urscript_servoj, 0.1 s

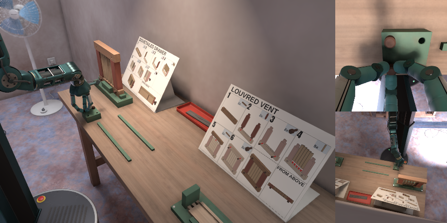R joints -47 -5 87 32 -55 125, 254 259 49, 0 0 -100, 0 -100 0, 9, tips 0 -12 152, 11 7 152, -12 7 152. Torso joints 820. Base. Camera 573 -859 737, 7 83 -55, 100 -9 -1
servoj([-0.8240, -0.0943, 1.5238, 0.5622, -0.9598, 2.1792])
rq_move(239)
set_thumb([0.000, -0.012, 0.152])
set_index([0.011, 0.007, 0.152])
set_middle([-0.012, 0.007, 0.152])
set_torso([0.820])
set_base([0.000, 0.000, 0.0000])

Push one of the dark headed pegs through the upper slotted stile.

servoj([-0.8244, -0.1051, 1.5875, 0.5433, -1.0041, 2.2126])
rq_move(234)
set_thumb([0.000, 0.008, 0.139])
set_index([-0.015, -0.008, 0.133])
set_middle([0.015, -0.009, 0.131])
set_base([0.000, 0.000, -0.0001])
